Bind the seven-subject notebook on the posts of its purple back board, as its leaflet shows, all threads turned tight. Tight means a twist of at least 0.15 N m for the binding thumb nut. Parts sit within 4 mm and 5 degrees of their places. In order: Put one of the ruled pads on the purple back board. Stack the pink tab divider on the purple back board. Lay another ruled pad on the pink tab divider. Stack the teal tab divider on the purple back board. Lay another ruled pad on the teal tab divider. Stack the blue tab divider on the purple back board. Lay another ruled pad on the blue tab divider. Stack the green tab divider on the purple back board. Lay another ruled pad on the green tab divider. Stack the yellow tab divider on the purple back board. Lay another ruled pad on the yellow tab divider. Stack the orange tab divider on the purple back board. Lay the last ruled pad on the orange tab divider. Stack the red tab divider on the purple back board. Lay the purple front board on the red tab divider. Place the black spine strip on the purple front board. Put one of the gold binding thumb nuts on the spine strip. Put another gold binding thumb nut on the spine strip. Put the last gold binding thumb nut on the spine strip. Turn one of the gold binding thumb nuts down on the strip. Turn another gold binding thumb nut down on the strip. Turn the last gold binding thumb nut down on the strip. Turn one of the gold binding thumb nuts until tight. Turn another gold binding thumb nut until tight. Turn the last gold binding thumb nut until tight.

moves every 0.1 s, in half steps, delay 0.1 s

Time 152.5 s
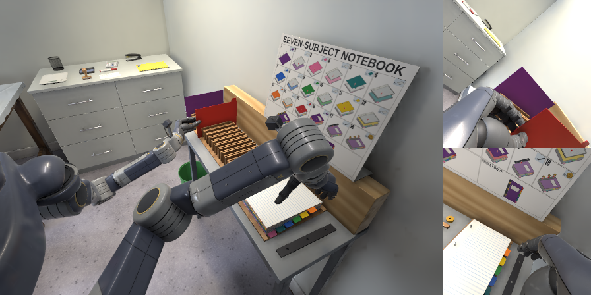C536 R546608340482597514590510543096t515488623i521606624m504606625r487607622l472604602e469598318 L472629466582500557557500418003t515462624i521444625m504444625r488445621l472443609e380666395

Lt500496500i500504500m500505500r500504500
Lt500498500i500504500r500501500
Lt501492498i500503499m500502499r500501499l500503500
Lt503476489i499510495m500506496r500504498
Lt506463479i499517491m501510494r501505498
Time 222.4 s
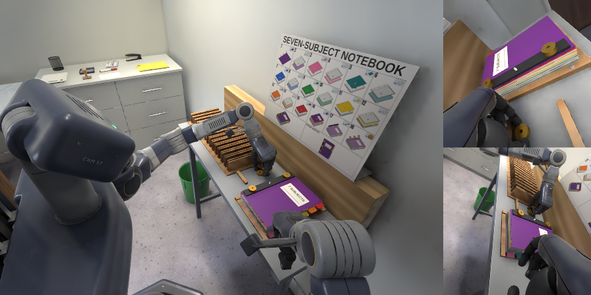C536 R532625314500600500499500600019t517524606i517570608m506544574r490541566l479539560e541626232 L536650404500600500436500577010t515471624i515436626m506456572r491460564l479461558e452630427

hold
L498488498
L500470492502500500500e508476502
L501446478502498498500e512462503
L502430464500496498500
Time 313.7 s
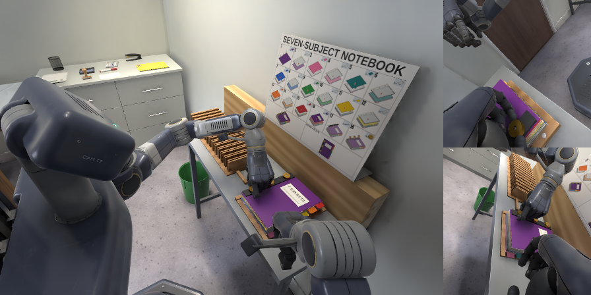C536 R532625314500600500499500600019t517524606i517570608m506544574r490541566l479539560e541625232 L525643373499600500476500597014t518474607i517434608m507455562r490457556l478458551e456618427

L500498502500402498500i500498499m500500506r500500505l501503505e438468521
L500498500500406498500t499499499m500500506r500500504l500501504
L498498500500408500500i500501500m500500505r500500502l500500503e472434504
L496498501498408500500m500501505r500500502
L496500501498408500500r500500502e519450488
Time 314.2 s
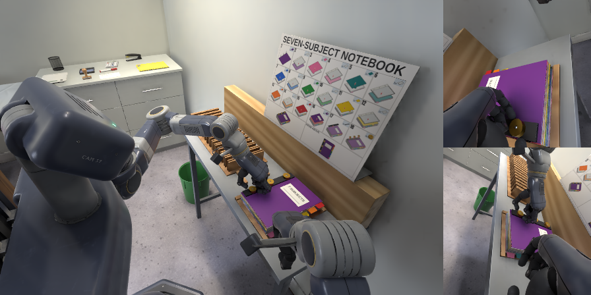C536 R532625314500600500499500600019t517524606i517570608m506544574r490541566l479539560e541625232 L525643373499600501408499539019t517476607i517429607m507456571r490459562l478460557e442607432

L496500499500406500500r500500502l500500501e553476481
L498500500500404500500r500500502e577478470
L498500500500402500500
L497500497500400500500r500500501l501500501e587446442
L497500497502400500500r500501501e585448433
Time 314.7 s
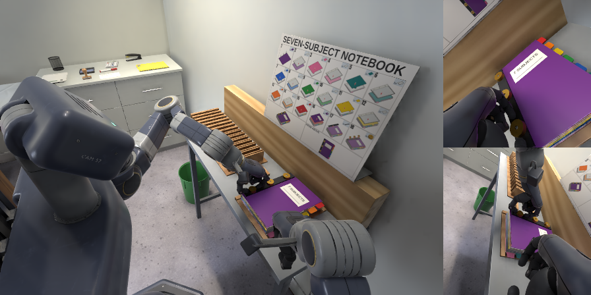C536 R532625314500600500499500600019t517524606i517570608m506544574r490541566l479539560e541625232 L524643373500600500412500452018t517476606i517430607m507457574r490459565l478460558e455596426

L496500499502426500500l501501501
L496500499500466502500
L496500501500492502500
hold
Lt500499500i500501500
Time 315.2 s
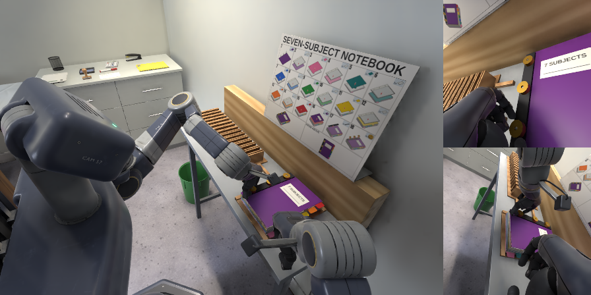C536 R532625314500600500499500600019t517524606i517570608m506544574r490541566l479539560e541625232 L524643373500600500449500414018t517476606i517430608m507457574r490460566l479461560e468589416

Lt501495500i501505500
hold
Li500505500
Lt499503500i500505500
Lt500503500i499500500
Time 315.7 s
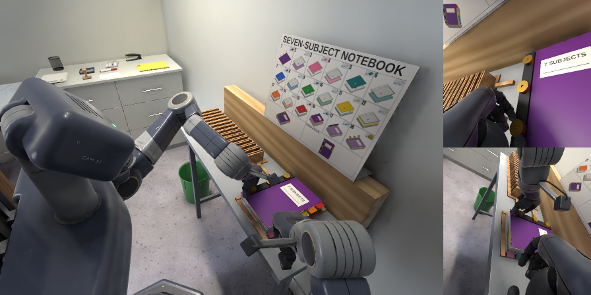C536 R532625314500600500499500600019t517524606i517570608m506544574r490541566l479539560e541625232 L524643373500600500448500414012t517472607i517435608m507457574r490460566l479461560e468589416

Lt500496498i501505498m500500499r500500499l500500499
Lt501489496i502509495m500500497r500500497l500500497
Lt501486494i502513493
L500498500500506500500t501488495i502512494m500500497r500500497l501500497
L500498500500518500500t502486495i503514494m500500497r500500497l501499498
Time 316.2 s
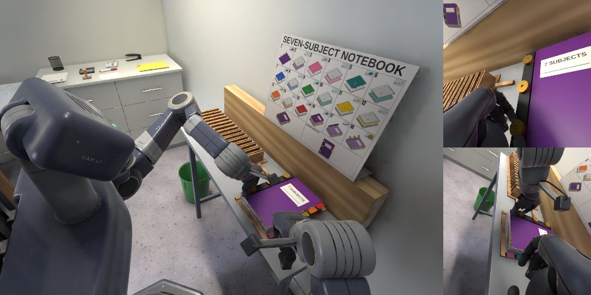C536 R532625314500600500499500600019t517524606i517570608m506544574r490541566l479539560e541625232 L524643373500600500448500415010t517472606i518437607m507457572r490460563l479461557e468589416

L500498500500550500500m500500497l501499498e460508532
L502500500500588500500t501486494i503515493m500500497r500500497l500500498
L500500500498602500500m500500497l500500498e410546562
L500500498498600500500m500500497r500499497l500500498e413544550
L498500498500598500500e426548536
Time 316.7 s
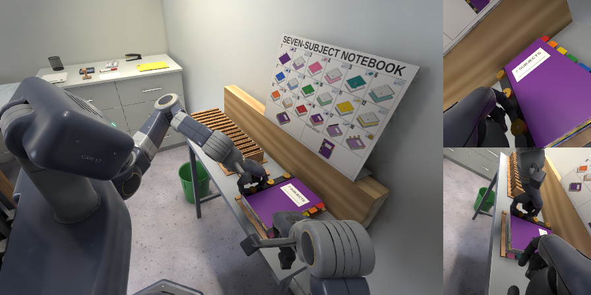C536 R532625314500600500499500600019t517524606i517570608m506544574r490541566l479539560e541625232 L524643374499600500406499465009t519471607i519437608m507457567r490460559l479460553e454595426

L499500496500596500500m500500497r500499498l500499498
L499500496498592500500
Re500498500 L497500497498592500500e494566507
L495500497500592500500m500499499r499499499l500499499e515548499
L495500495500596500500e530536493
